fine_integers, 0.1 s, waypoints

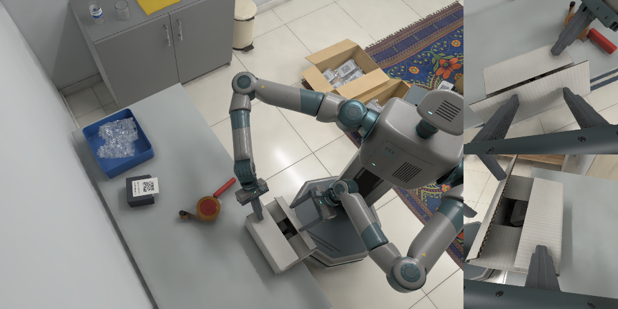R 506 -345 134, 24 52 -82, 91 -42 0, 0. L 435 -212 179, 43 -35 -83, -63 -78 0, 90. Base. Camera 982 -238 1624, -39 -22 -89, -55 83 4
50569,-34526,13357,-22908,-14668,-7285,0,43458,-21186,17891,26759,-9445,8114,9028,0,0,0

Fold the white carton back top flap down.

50585,-34593,13181,-23019,-14516,-7252,0,44687,-21970,16470,26685,-9424,8183,9041,-4,-2,0
